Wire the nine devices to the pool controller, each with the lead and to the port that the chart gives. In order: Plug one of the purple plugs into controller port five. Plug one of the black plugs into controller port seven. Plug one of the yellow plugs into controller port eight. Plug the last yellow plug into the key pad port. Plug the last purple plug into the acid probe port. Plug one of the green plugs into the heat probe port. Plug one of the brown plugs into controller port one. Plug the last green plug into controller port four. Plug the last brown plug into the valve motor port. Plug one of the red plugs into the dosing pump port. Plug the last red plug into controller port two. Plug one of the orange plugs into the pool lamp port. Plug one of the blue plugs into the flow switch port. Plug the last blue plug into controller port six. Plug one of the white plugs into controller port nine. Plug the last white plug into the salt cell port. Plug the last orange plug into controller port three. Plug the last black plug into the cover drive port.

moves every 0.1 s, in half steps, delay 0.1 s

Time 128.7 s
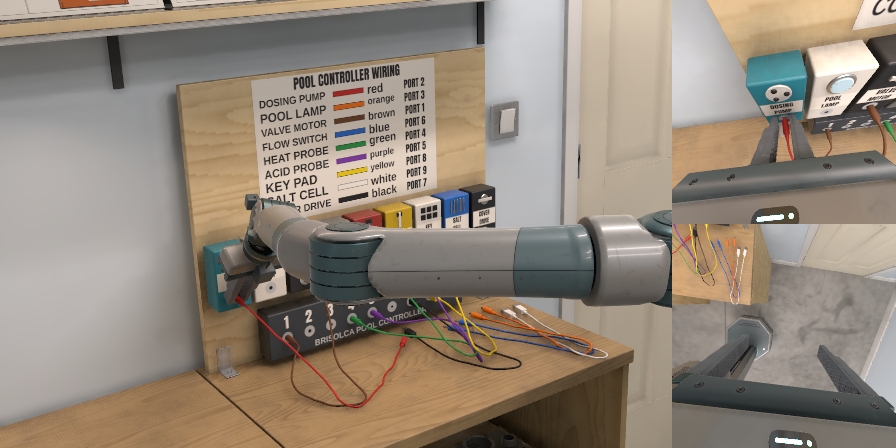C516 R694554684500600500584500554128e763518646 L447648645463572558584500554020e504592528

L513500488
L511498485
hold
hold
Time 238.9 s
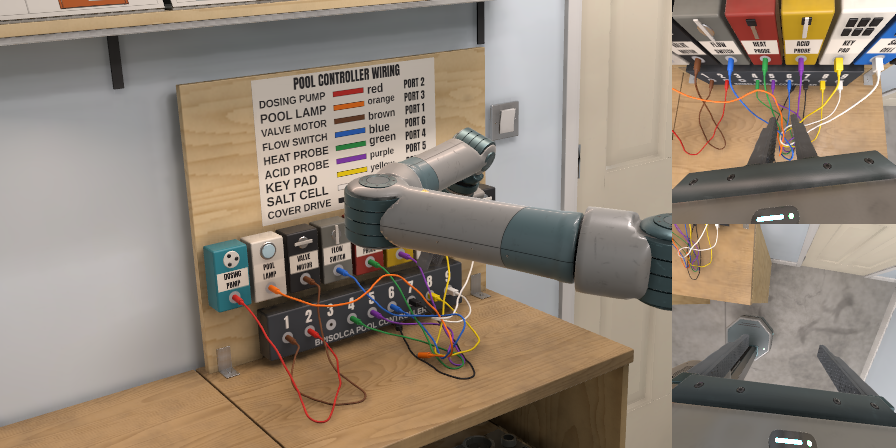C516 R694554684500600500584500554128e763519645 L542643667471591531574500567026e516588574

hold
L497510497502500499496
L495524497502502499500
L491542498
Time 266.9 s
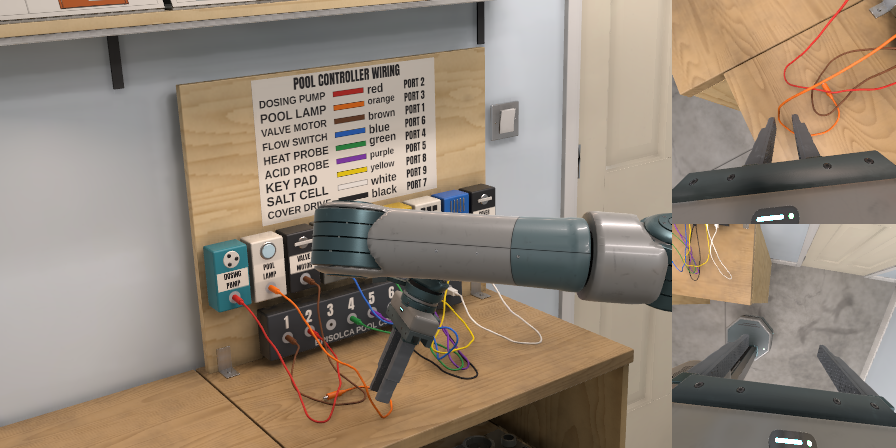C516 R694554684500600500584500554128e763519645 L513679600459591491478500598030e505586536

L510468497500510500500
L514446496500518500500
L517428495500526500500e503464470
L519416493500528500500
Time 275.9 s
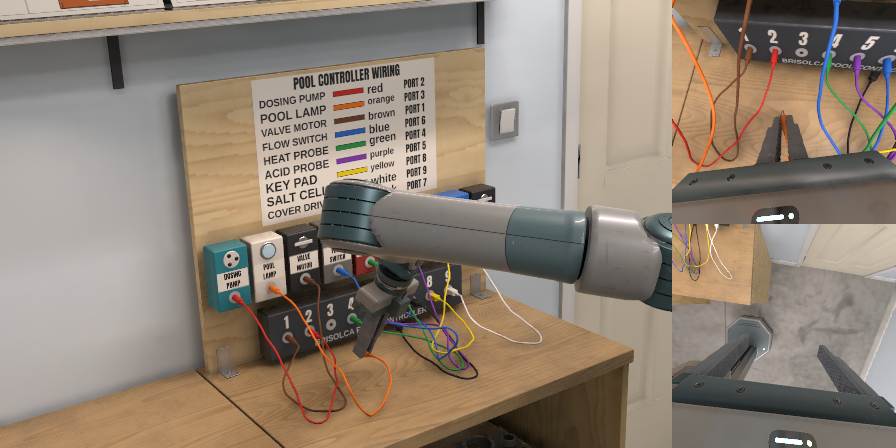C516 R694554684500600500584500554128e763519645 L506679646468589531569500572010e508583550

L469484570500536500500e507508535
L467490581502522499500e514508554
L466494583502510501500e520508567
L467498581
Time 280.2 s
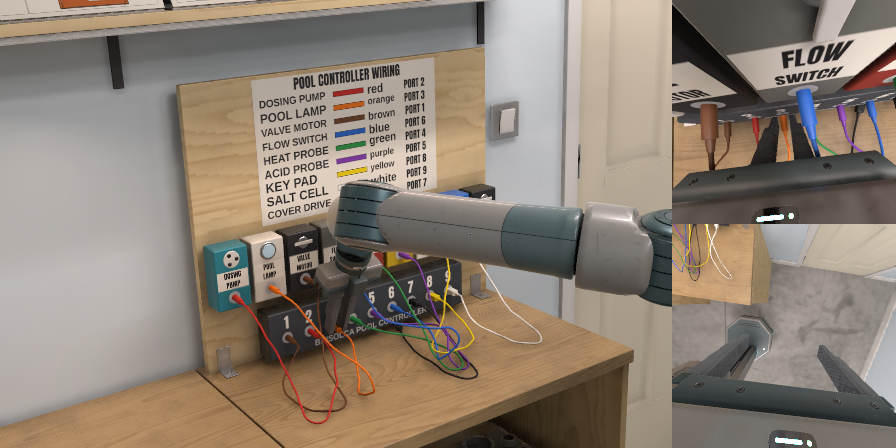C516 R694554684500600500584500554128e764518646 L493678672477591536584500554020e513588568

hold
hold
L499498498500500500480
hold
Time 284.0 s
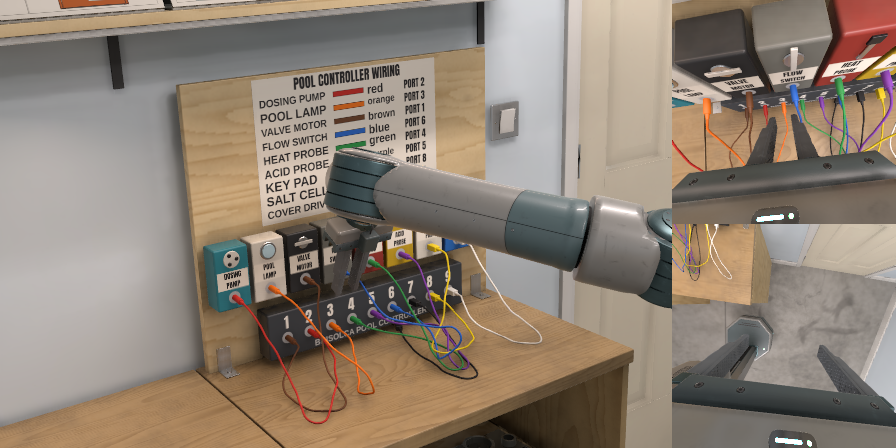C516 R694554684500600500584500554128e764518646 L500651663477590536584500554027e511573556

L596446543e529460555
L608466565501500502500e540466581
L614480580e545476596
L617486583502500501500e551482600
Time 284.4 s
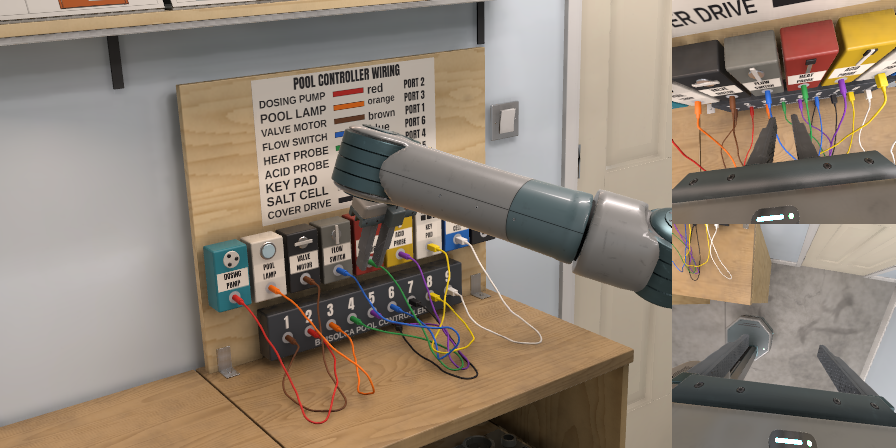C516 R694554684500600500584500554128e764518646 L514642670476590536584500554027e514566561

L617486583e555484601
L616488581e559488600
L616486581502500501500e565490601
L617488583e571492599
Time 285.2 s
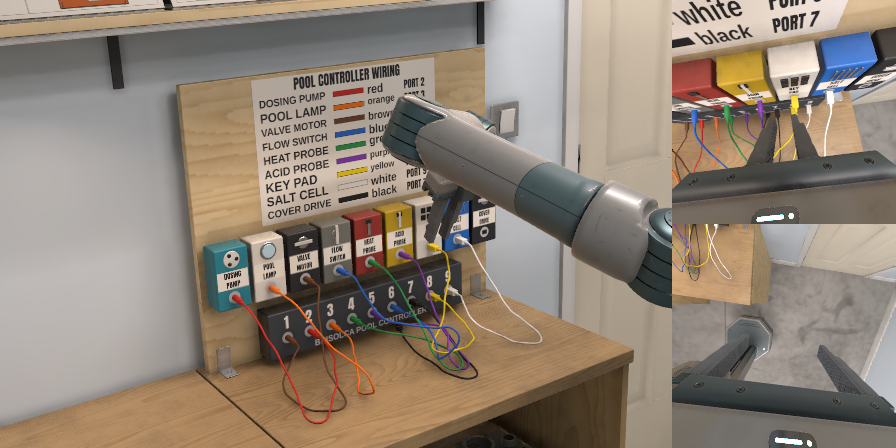C516 R694554684500600500584500554128e764518646 L550638697475589538584500554027e534561592

L602500583
L586516577
L553532561502500501500
L521540542
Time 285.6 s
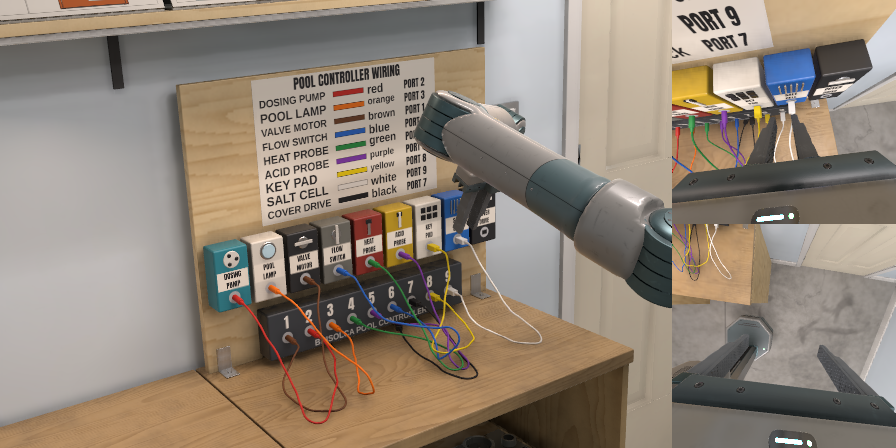C516 R695554684500600500584500554128e763518645 L566639711475589539584500554027e548562606

L502530522
hold
hold
hold
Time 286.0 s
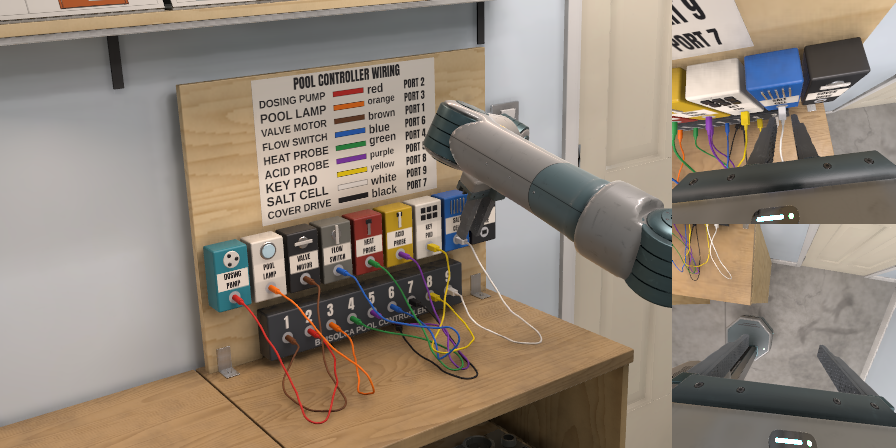C516 R694554684500600500584500554128e763518645 L567644715475588539584500554027e552567611

hold
hold
hold
hold
L497498497
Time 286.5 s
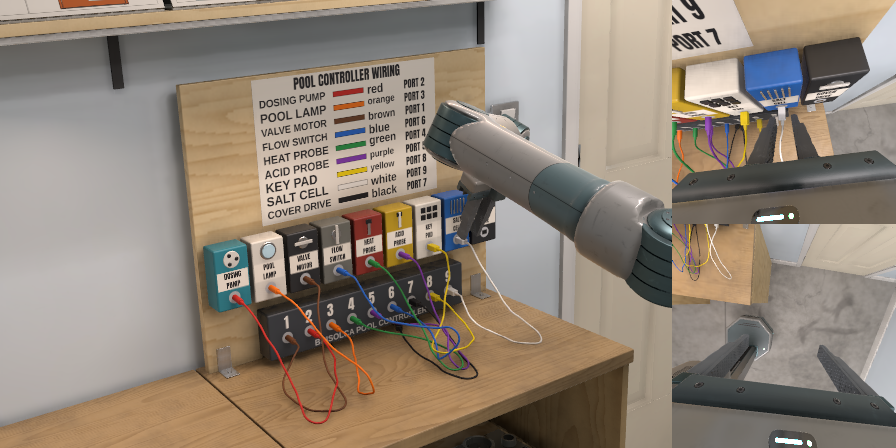C516 R694554684500600500584500554128e764518645 L567644715475588539584500554027e552567611

L497498497
hold
hold
L499498496
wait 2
L496504499499504498500
L493512504498508499500
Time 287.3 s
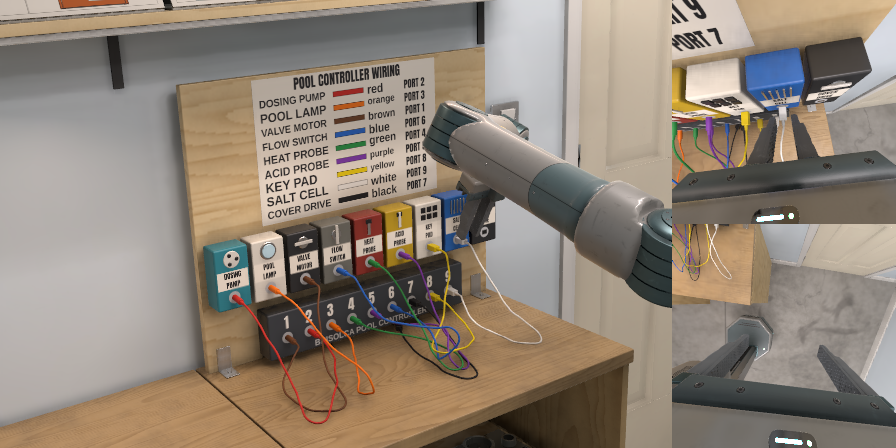C516 R694554684500600500584500554128e763518645 L567644715475588539584500554027e552567611

L488522509497510497500
L487528514498510499500
L489528513498508499500
L492524510e507524511
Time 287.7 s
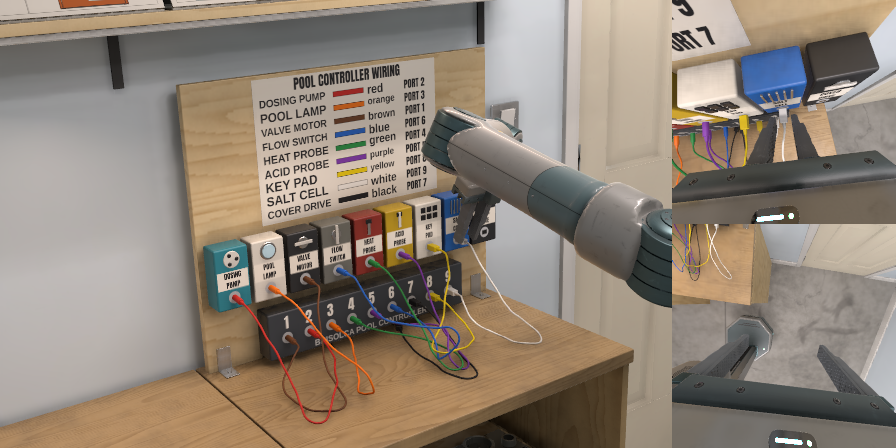C516 R694554684500600500584500554128e763518645 L565648717478589539587500550027e551572612

L495516505e508512508
hold
hold
hold
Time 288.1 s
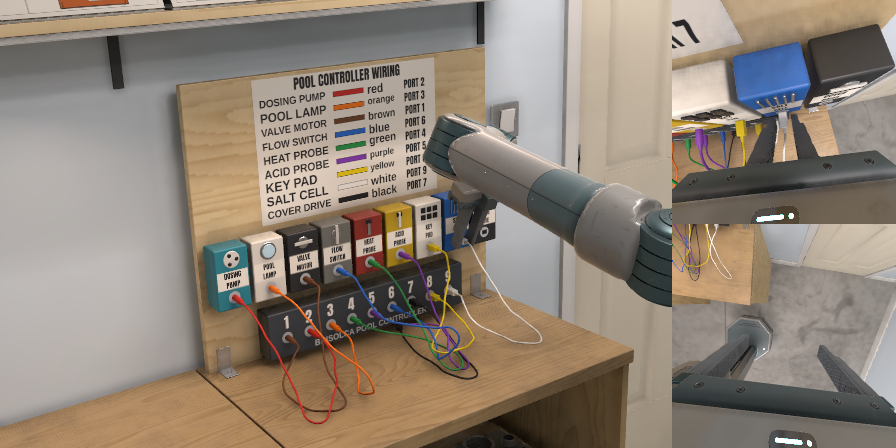C516 R694554684500600500584500554128e764518645 L565651718479590539588500548027e552573613

hold
L499498496502500499473
hold
hold
L499496496500500500500
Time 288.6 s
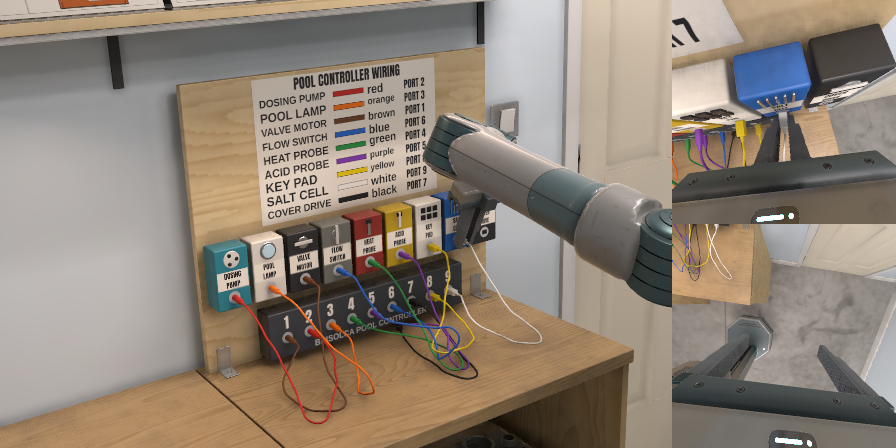C516 R694554684500600500584500554128e764518645 L564651718479589539588500548014e551572612

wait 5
L501496496
hold
hold
L501496498502492501500
L501496498505486503500
L502496499
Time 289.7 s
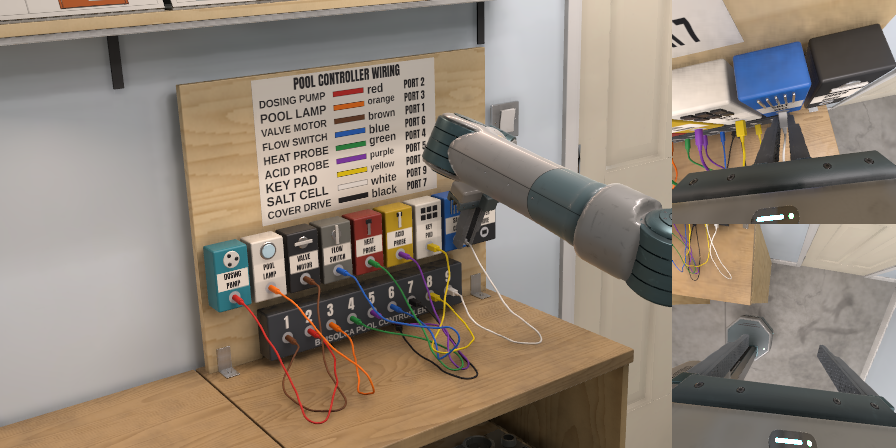C516 R694554684500600500584500554128e764518645 L565651718478589539587500550014e552572613

L500496500
L497496503
L494496508
L489496513
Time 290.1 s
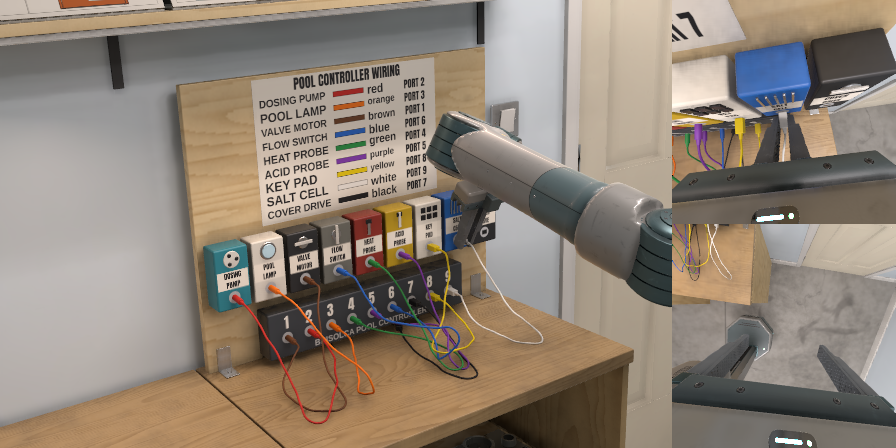C516 R695554684500600500584500554128e764518645 L565651719475589539584500554014e553572614

L486496518
hold
hold
L490496509
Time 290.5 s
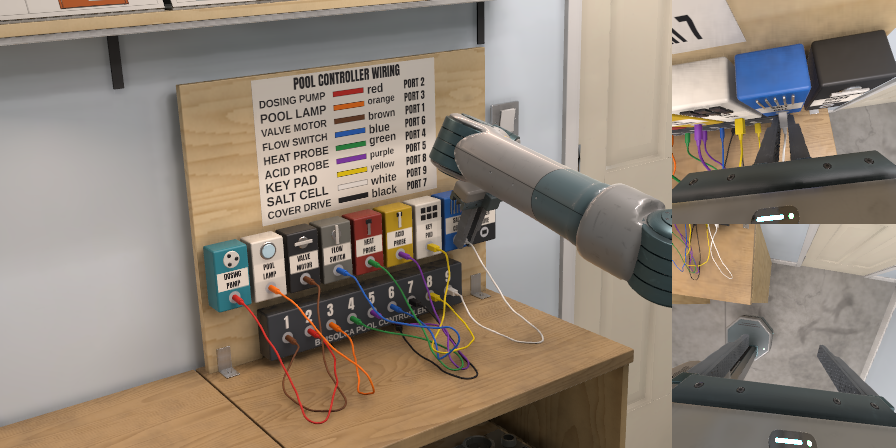C516 R695554684500600500584500554128e763518646 L565651719476590537584500554014e554574615

L495496503
L494496502
hold
hold
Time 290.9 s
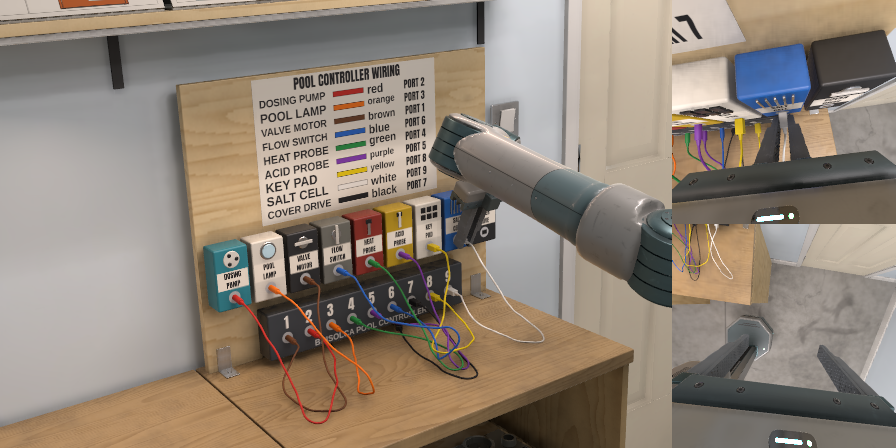C516 R694554684500600500584500554128e763518646 L565651719476589538584500554014e553573614

hold
L496496501504500501510
L499492498504500501509
L504480491
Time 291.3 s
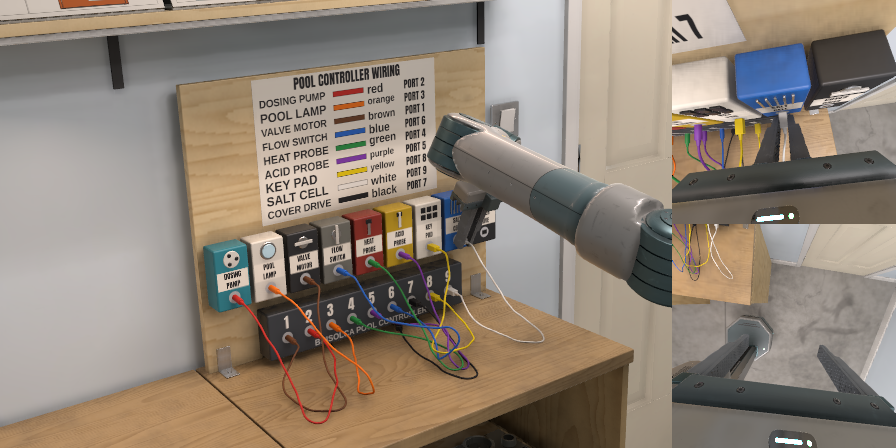C516 R695554684500600500584500554128e763518646 L564650719475589539584500554024e553573614

L512464476502500501500
L523444455505500505500e485450473
L532440432510500508500e475434459
L537462410520500513500e467432451
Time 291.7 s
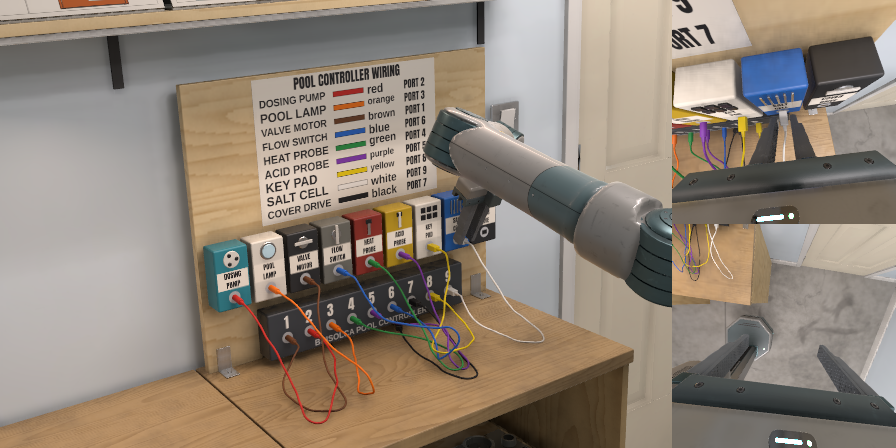C516 R694554684500600500584500554128e764518645 L566646717475588540584500554023e552569612

L540492392529500517504
L542520384535500522500
L544532381537500522500
L539540389537500523500e491514498
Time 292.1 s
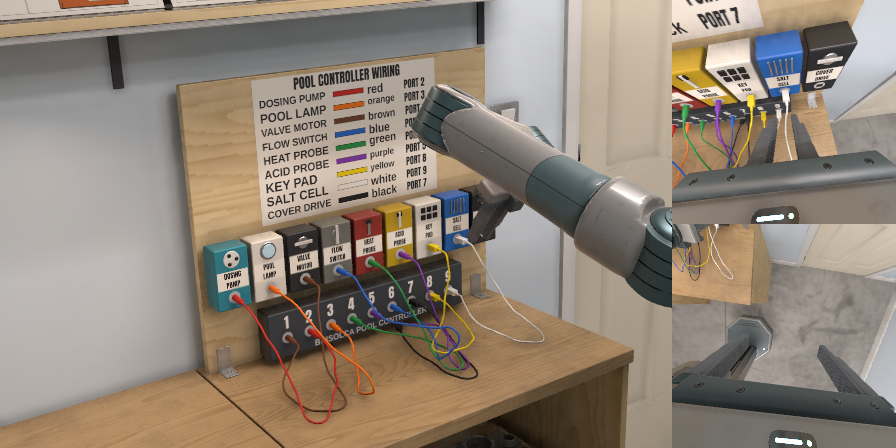C516 R695554684500600500584500554128e764518646 L572643702467579552584500554027e546559604

L531548403537500522500e500536515
L510558450529500517500e502554524
L487564499519500510500e503564526
L467566540e500564523
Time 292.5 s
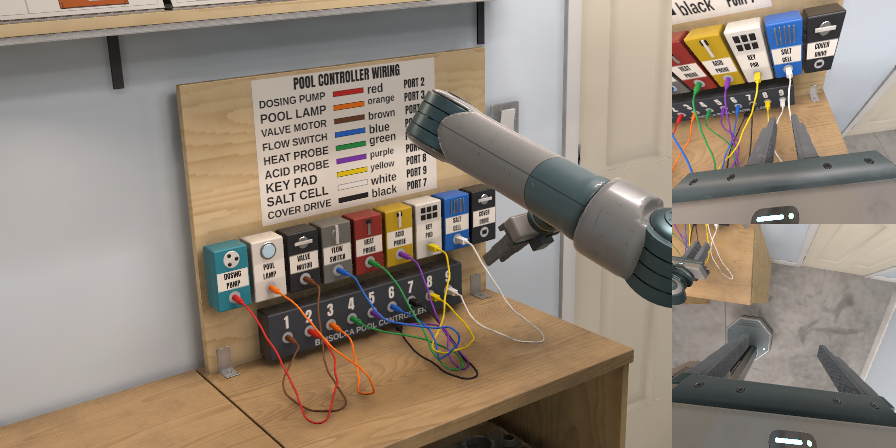C516 R695554684500600500584500554128e763518646 L577651687458561567584500554027e545565605

L457564559e501562520
L455562567e501560518
L455560567e503560518
L454558570e500566515
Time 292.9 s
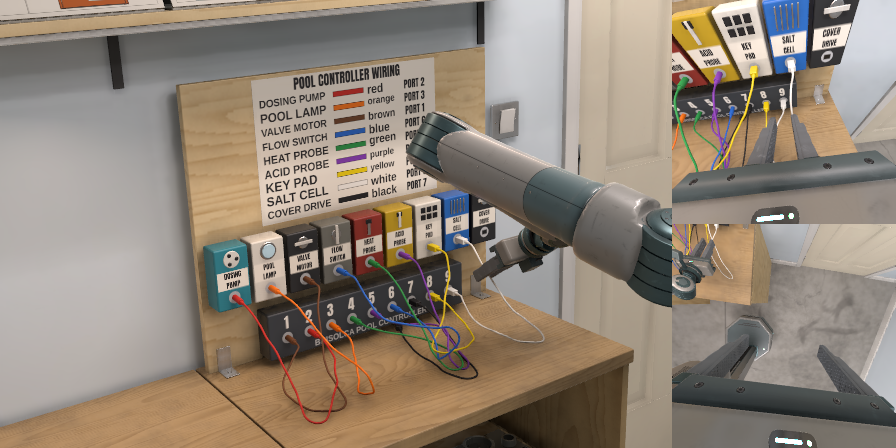C516 R694554684500600500584500554128e763518646 L572661694457559568584500554027e545572607

L455558567e492580508
L459552558e494578508
L465542546
L476526529
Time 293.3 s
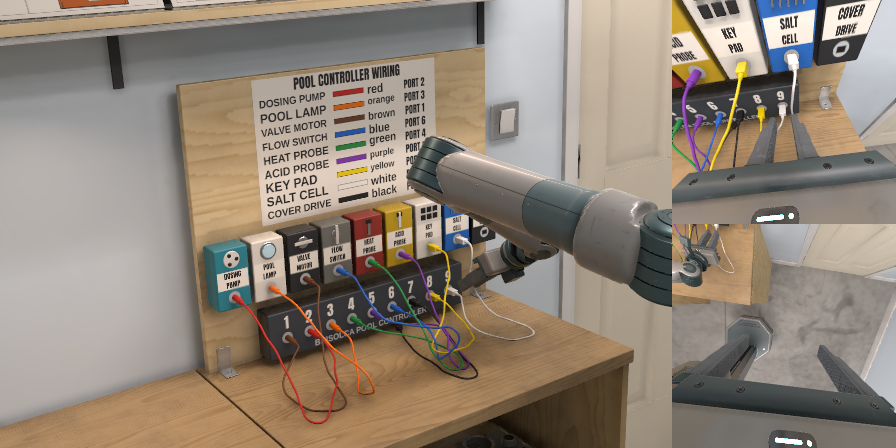C516 R695554684500600500584500554128e764518645 L565670706457559568584500554027e544583609

hold
hold
hold
hold
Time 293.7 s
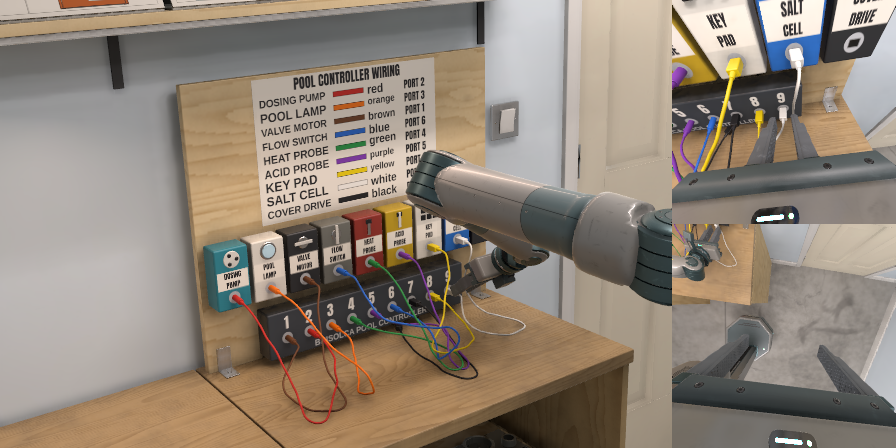C516 R695554684500600500584500554128e764518646 L562674709457559568584500554027e544587610

hold
L499498498
hold
L500500500
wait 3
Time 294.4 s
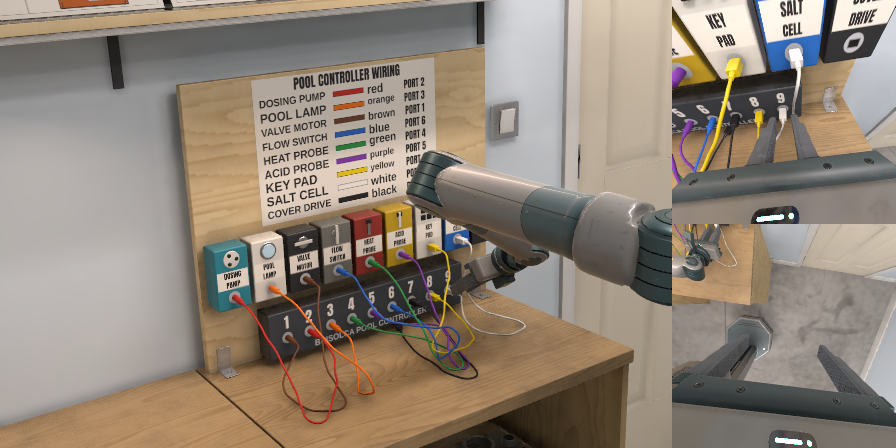C516 R694554684500600500584500554128e764518646 L562674710457559568584500554027e544588610

hold
L495500503500506500500
L490504509498510499500
L482510517496512499500
L479518524496510499500
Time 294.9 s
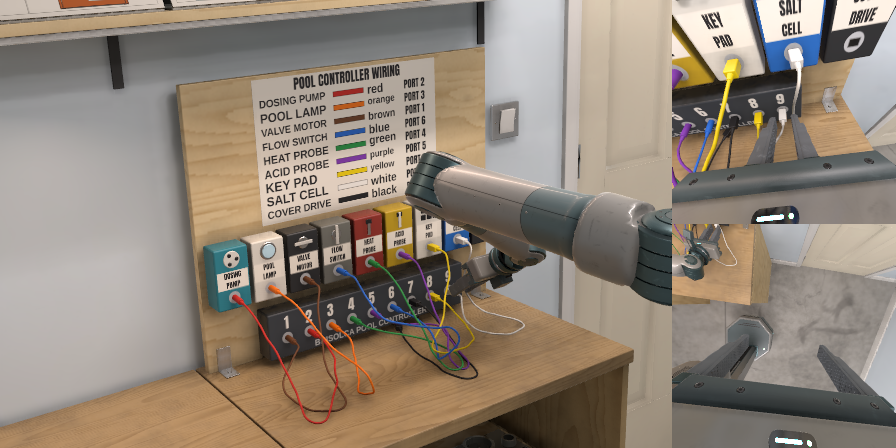C516 R695554684500600500584500554128e764518646 L561674711459560569586500551027e543588609

L482520525498506499500
L487518520
L491512513
L495504505
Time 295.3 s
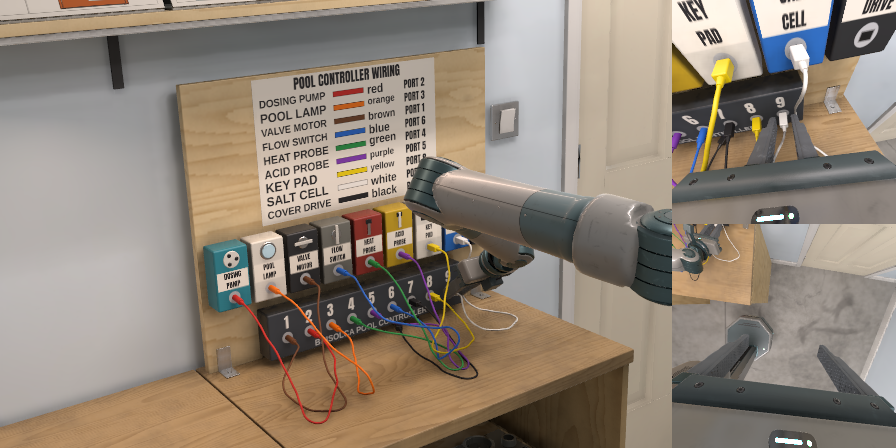C516 R694554684500600500584500554128e764518646 L558678715462561569588500548027e543591609

hold
hold
L499498498500500500473
hold
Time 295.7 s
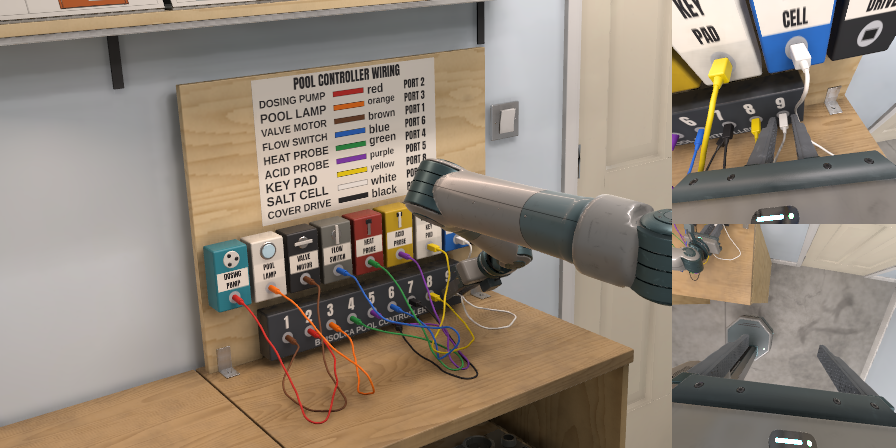C516 R694554684500600500584500554128e764518646 L558678715462561569588500548014e543591609

hold
hold
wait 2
L500500500502494501500e513506511
L502500499507486502500e523510519
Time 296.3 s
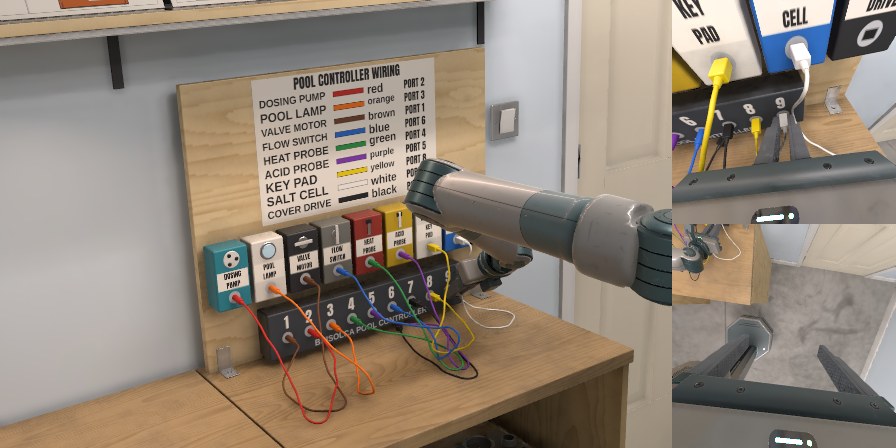C516 R694554684500600500584500554128e764518646 L558678715462561569587500548014e543591609

L500500500
L499500502
L497498505
L494498508500500500500
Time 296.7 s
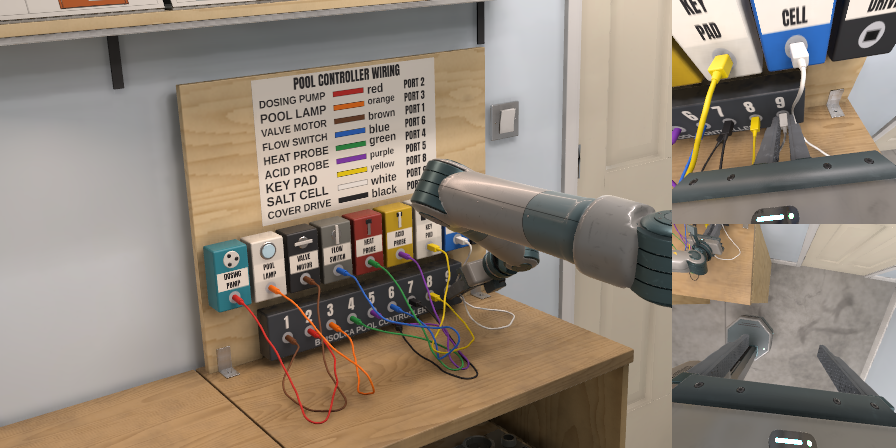C516 R695554684500600500584500554128e763518645 L558678715457559568584500554014e546592611

L489498513
L486498518
L486498518
L488500516502500501500
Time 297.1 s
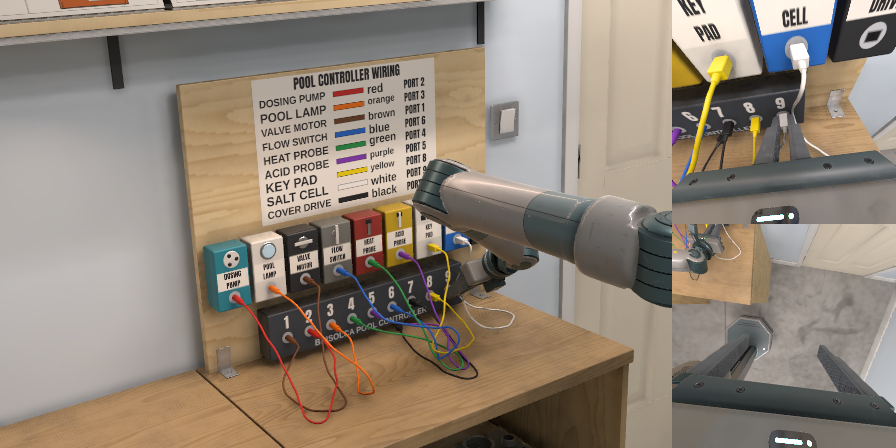C516 R695554684500600500584500554128e763518646 L558678716457560568584500554014e546592612

L490500511
L495500503
L497500503
hold
